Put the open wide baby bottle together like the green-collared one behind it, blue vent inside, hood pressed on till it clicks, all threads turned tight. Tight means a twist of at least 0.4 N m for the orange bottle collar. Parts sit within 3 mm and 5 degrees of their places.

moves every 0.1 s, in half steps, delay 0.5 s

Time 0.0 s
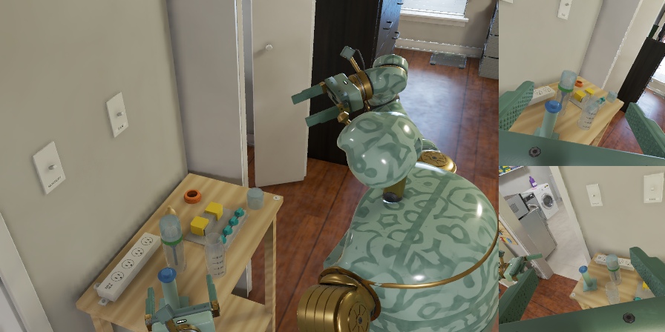C536 R526635485407530480481508598110e590665550 L460692410482506598598492519110e519724316

hold
B500498502
B500492508
B501484517
B502476525
R503500504 L503498504 B502469533
B502462540
B503455547
B504450552
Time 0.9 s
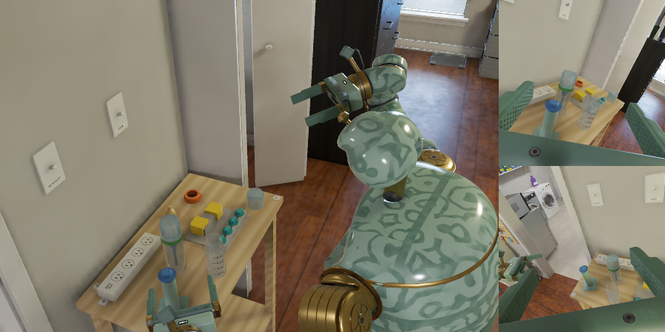C536 R526635486407530477478507597110e589665553 L463692409479506597597492522110e523724317

B505446557
B505442561
B506439565
B506437567
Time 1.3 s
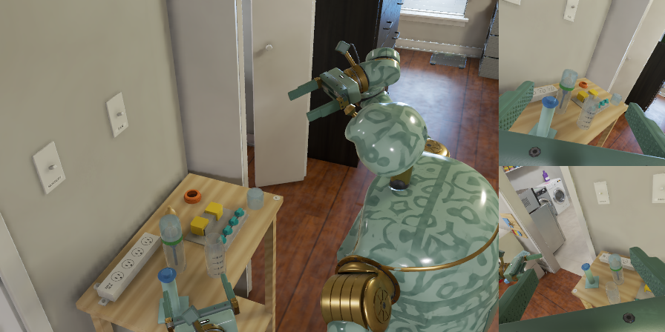C536 R526635492410530467468507594110e581665566 L471692409469506595594492532110e542724324

B506437567
B506437566
B506440563
B505442561
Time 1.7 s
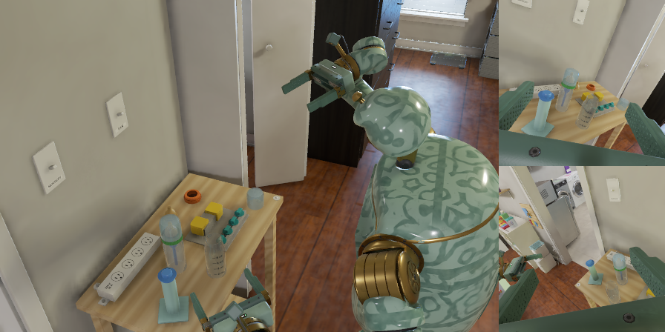C536 R524635503419530450450507586110e566665584 L487692411450506587586492550110e569724339

B504446557
B504450552
B503456546
B503462540
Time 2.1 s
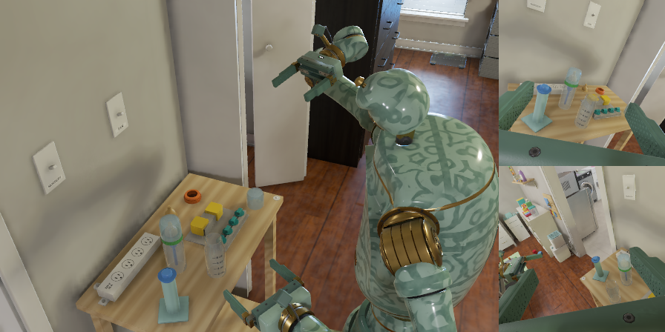C536 R520635513429530436434508575110e545665600 L501692416435506576575492565110e596724361

B502469532
B501477524
B501485516
hold
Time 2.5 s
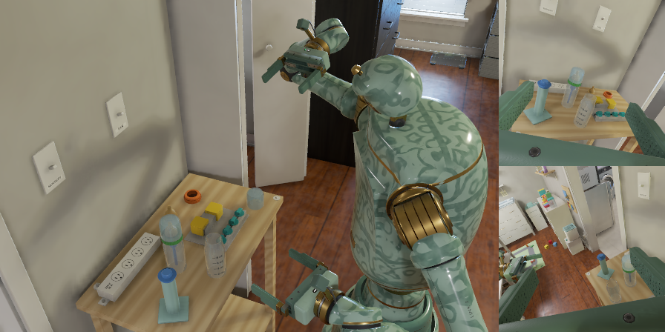C536 R515635520440529426424508565110e527665611 L511692421424506565565492576110e614724382

hold
hold
hold
hold
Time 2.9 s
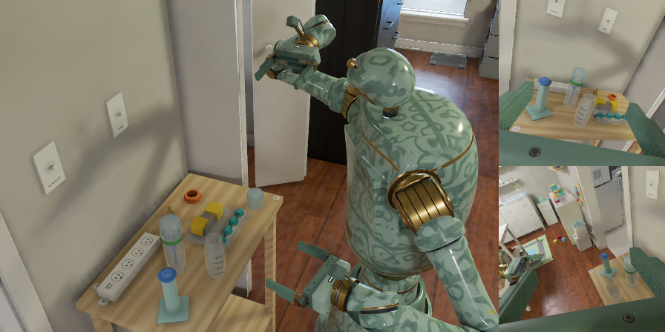C536 R513635523445529422420508560110e518665615 L515692424420506560560492580110e621724393

hold
hold
L475506508495500495460
L448512518488500490460
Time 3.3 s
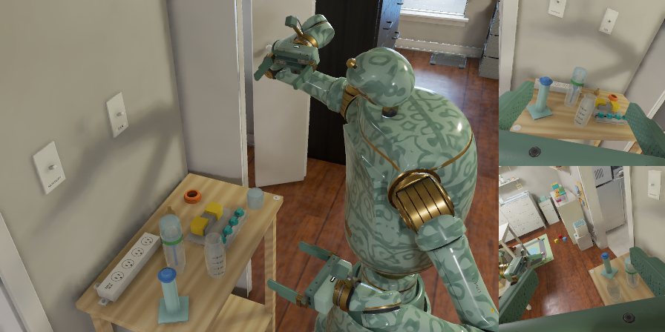C536 R513635523445530422420508560110e517665615 L515692424421506560560492580110e621724394

L421520528484500484460
L408524531483498480467
L413522529483498480500
L425518525484498484500
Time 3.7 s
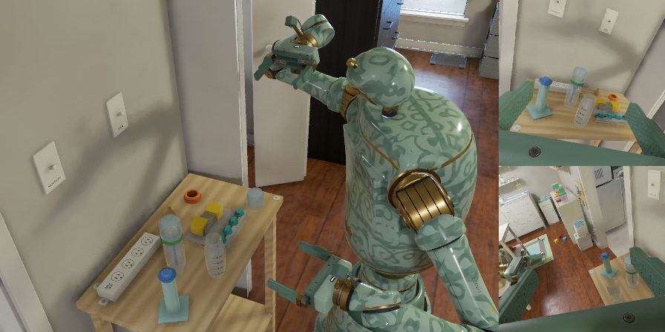C536 R513635523444529422420507560110e517665615 L512693425421509560560492580089e620723392

L434516520486498486500e417434468
L436516515486498486500e412474490
L434518516486498486500e404508510
L430518522486498484500
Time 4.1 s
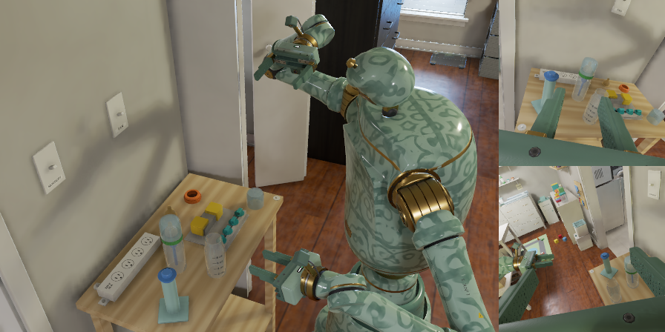C536 R513635523444530422420508560110e517665615 L494698431423526558559494580040e602708376

L419520528485498482500
L406522532483500478500
L398526535480500477500
L398524535478500477500
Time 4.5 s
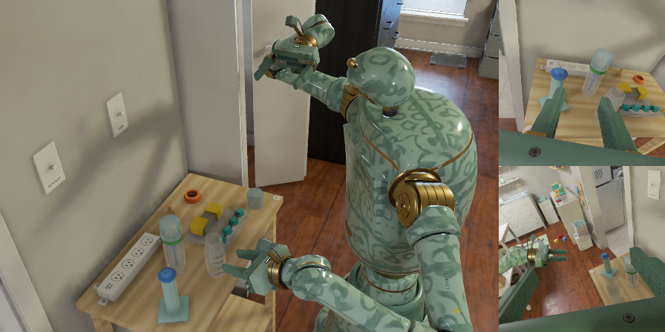C536 R513635523444530422420508560110e517665615 L482701435426538555558496581040e584701373

L408524531481500479500
L417526528481500479500
L442536520486500484500
L469540512490500489500
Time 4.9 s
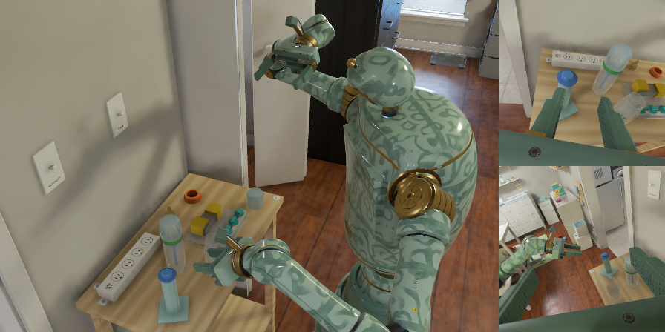C536 R513635523444530422420508560110e517665615 L460707442434557549558498582040e559704382

L490530503495500495500
L498512500
hold
hold
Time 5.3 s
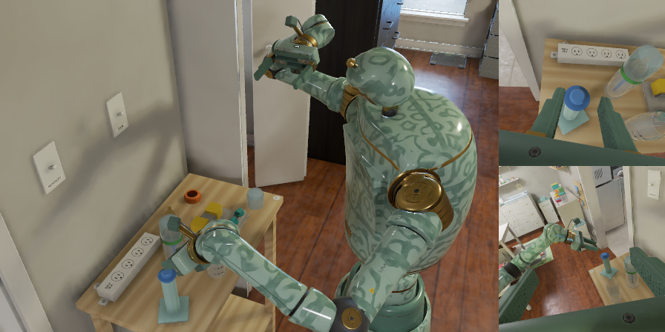C536 R513635523444530422420508560110e517665615 L446712446442569542558500581040e540698393

hold
hold
L502498502
hold
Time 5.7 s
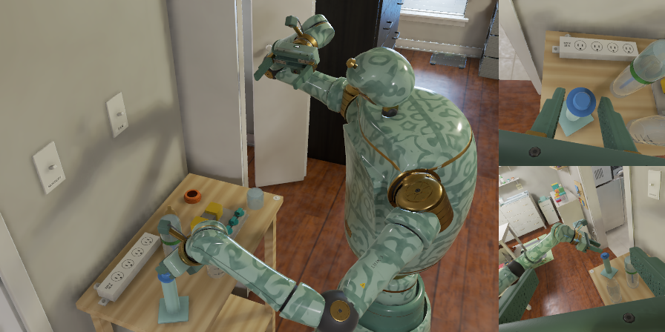C536 R513635523445530422420508560110e517665615 L444716447443572541558500581040e538699395

L502498500
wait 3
L495518511
L491538520
L489552520
L492548511
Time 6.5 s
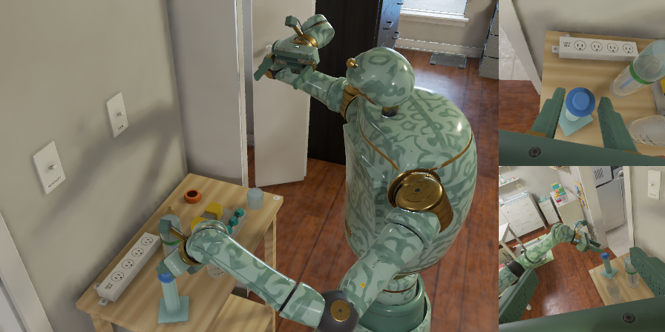C536 R513635523445530422420508560110e517665615 L444716447443572541558500581040e538699395

L497530505
hold
hold
L502500500498500500484
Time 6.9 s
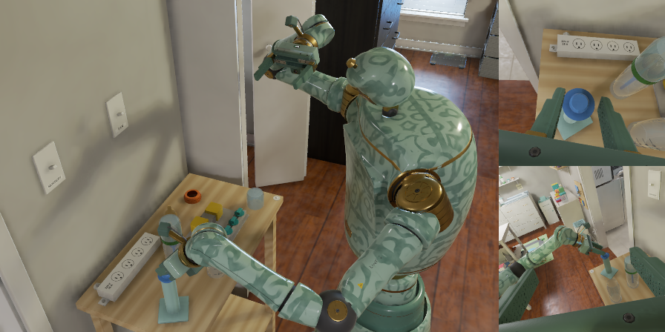C536 R513635523445530422420508560110e517665615 L442724450443572541558500581040e537702397

hold
hold
hold
hold
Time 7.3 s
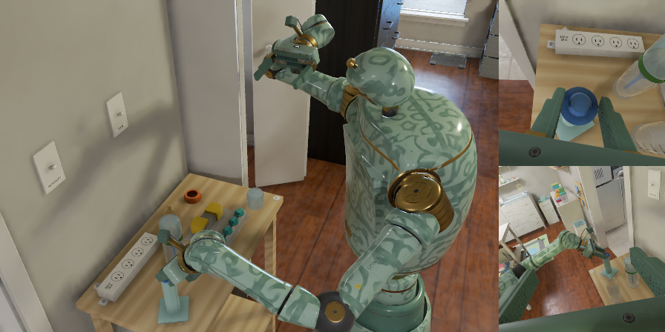C536 R513635523445530422420508560110e517665615 L442726451443571541558500581040e538704398

hold
L500476500
L500450500
L500422500
L500408500
L500398500502500500500
L500398502
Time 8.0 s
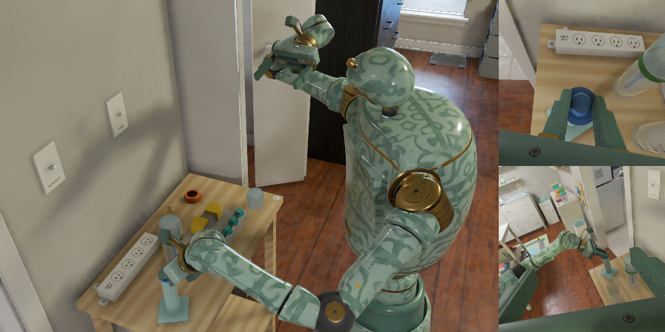C536 R513635523445530422420508560110e517665615 L442726450443572540558500581026e537703398

L505408503
L513422504
L533452507
L550478511e516502482
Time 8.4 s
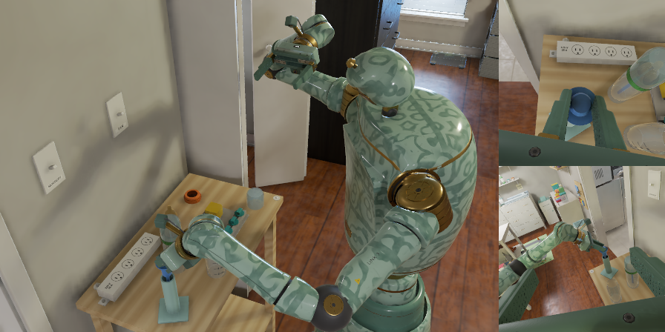C536 R513635523445530422420508560110e517665615 L442707450443572540558500581026e534693397

L554496512
L546502512
L529504508
hold
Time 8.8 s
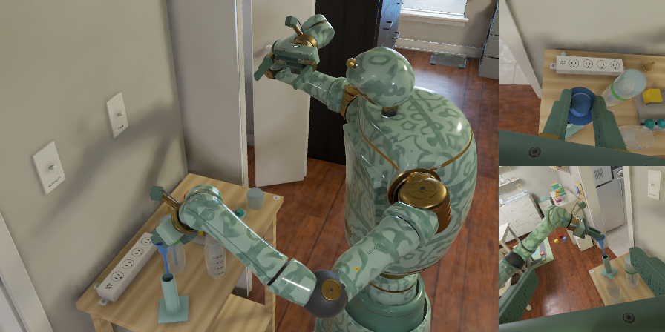C536 R513635523445530422420508560110e517665615 L445692451443572541558500581026e533685396

hold
hold
L514500526
L526500555
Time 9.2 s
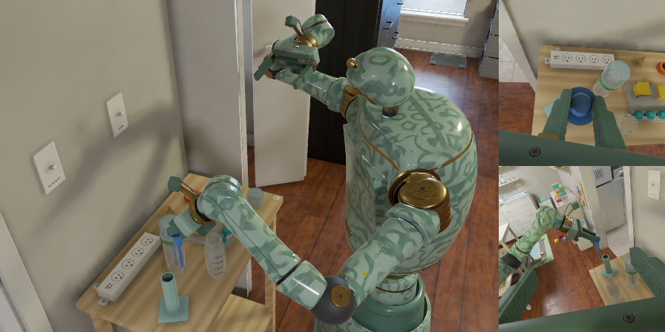C536 R513635523445530422420508560110e517665615 L454691453443572540558500581026e536687393

L540502583
L548502598
L551504600
L546510592
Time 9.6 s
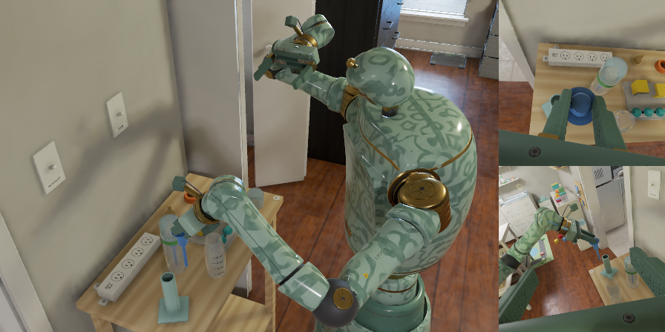C536 R513635523445530422420508560110e517665615 L456692457443572541558500581026e536687393

L532530566500500500500
L520556538
L510586515
L505604503e526570498
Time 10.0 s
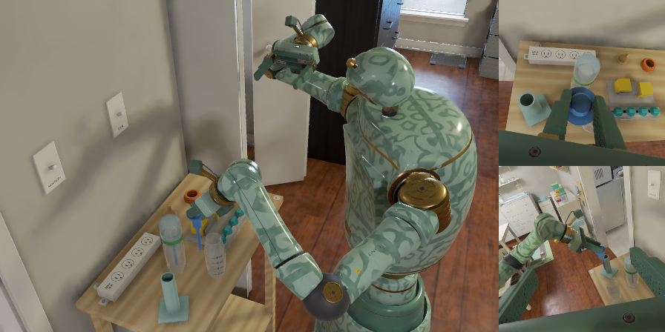C536 R513635523445530422420508560110e517665615 L466693476443572540558500581026e531688398

L502608500e530572500
L502596500
L502570500
L502546500
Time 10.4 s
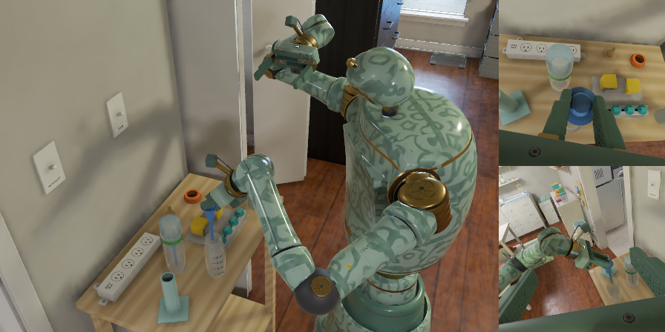C536 R513635523445530422420508560110e517665615 L469703483443572540558500581026e531694402

L502530498
L502526498
L502516500
L502514500
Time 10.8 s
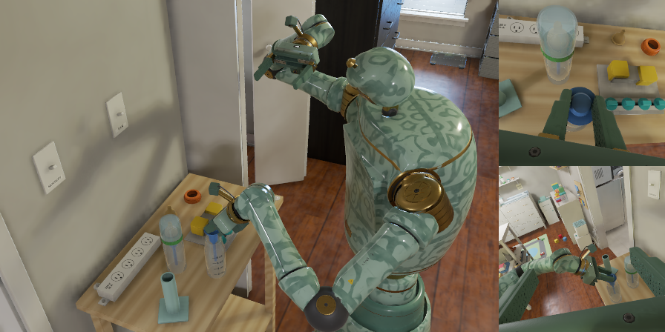C536 R513635523445530422420508560110e517665615 L469723483444572541558500581026e536706402

hold
hold
L509490505
L520468509
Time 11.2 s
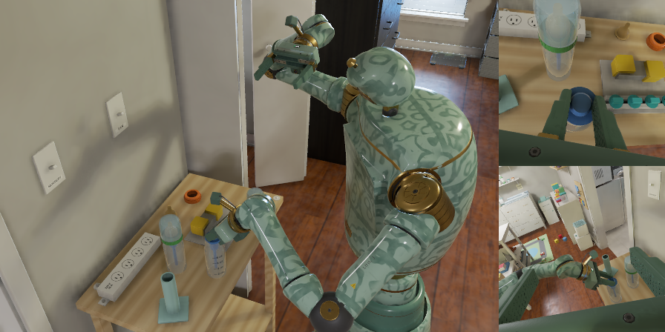C536 R513635523444529422420508560110e517665615 L469727483442571541558500581026e538709402

L526434514
L537416517
L539408519
L539410519
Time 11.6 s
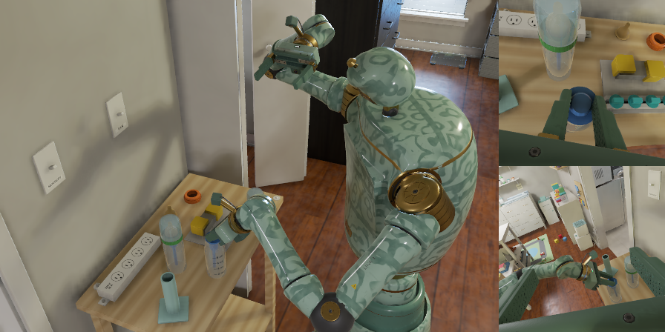C536 R513635523445530422420508560110e517665615 L470726484443572541558500581026e538709402

L539410519e470426504
L537414517e474424504
L530430514
L522452511
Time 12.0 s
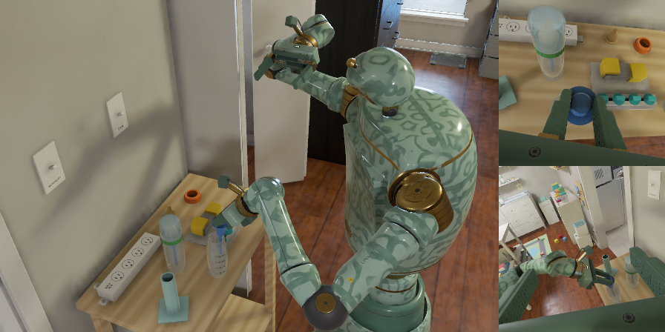C536 R513635523445530422420508560110e517665615 L478709487443572540558500581026e533700402

L511474506
L504490501
hold
hold
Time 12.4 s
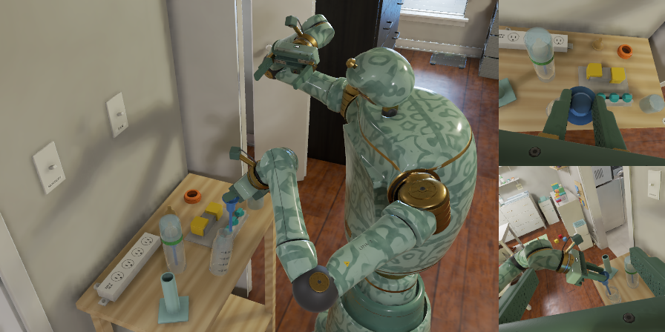C536 R513635523445529422420508560110e517665615 L484695490443572540558500581026e528686403

hold
hold
L500500500
hold
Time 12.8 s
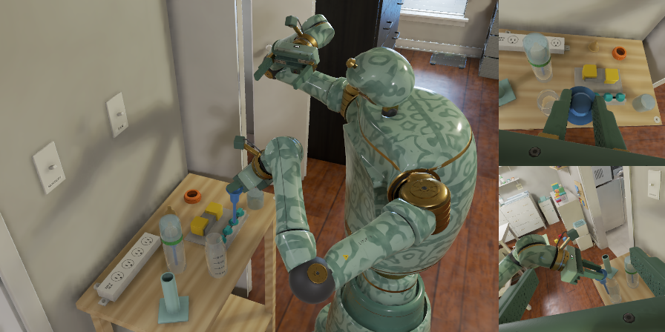C536 R513635523445530422420508560110e517665615 L486692490444572540558500581026e527684404

hold
hold
hold
hold
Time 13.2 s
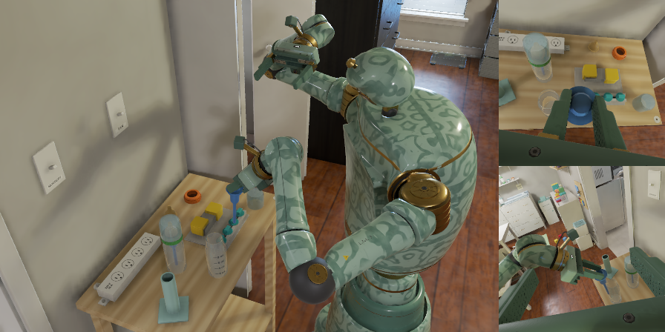C536 R513635523445530422420508560110e517665615 L485692490444572540558500581026e527684404

hold
L476502489
L452504479498500498500
L437512471497498494500
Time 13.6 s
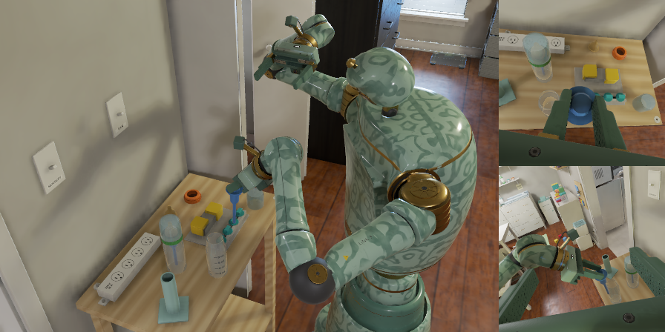C536 R513635523445530422420508560110e517665615 L485692490444572540558500581026e527684404

L433520469497500494500
L452544477497500494500
L478570487495500497500
L493594495
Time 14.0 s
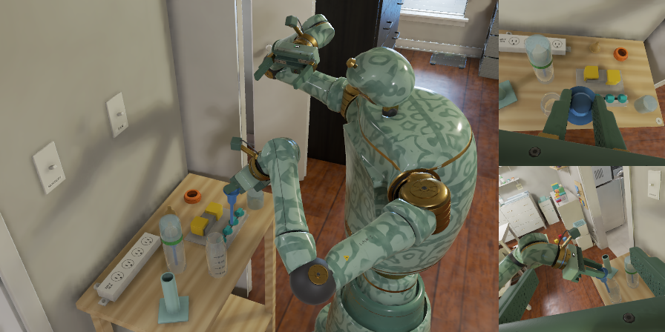C536 R513635523445530422420508560110e517665615 L479692488444573540558500581026e527684403

L500602498
L502598500500500498500
L504584499
L502560500
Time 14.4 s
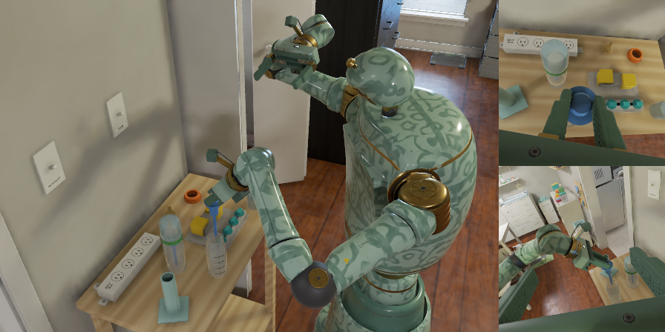C536 R513635523445530422420508560110e517665615 L470703484447576538558500581026e528688403

L502540500
L502530500
L502524500
L502516500
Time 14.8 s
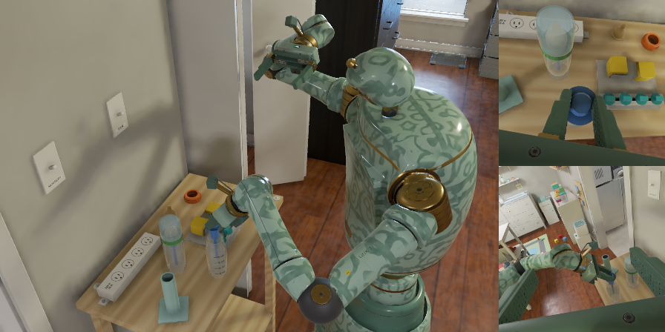C536 R513635523445530422420508560110e517665615 L470721484448577538558499581026e533700402

hold
hold
hold
L502506502500500500516
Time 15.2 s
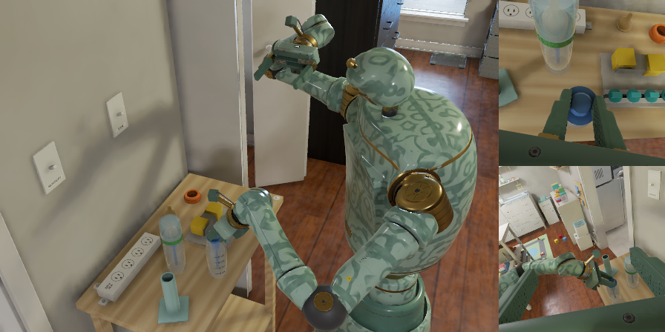C536 R513635523445530422420507560110e517665615 L470727484447576538558500581026e535703402

hold
hold
L500506500
R498502500500500500460 L500502500
R482522505504502497460 L500480498498498498500
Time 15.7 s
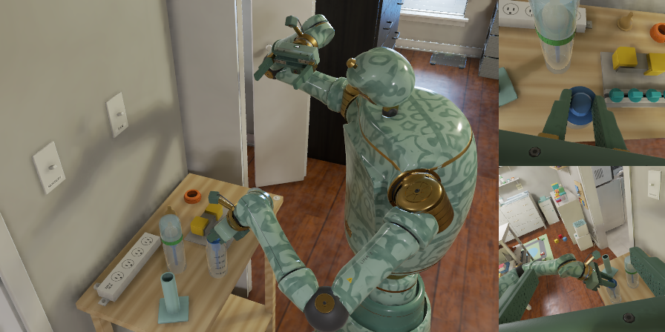C536 R513635523445530422420508560110e517665615 L470728484447576538558500581026e535704402

R465544509506504497460 L497454494
R447566514509506495480 L487430478500494500500
R438582517511506494500 L480428456500492500500
R432590518513506492500 L468444430500490500500
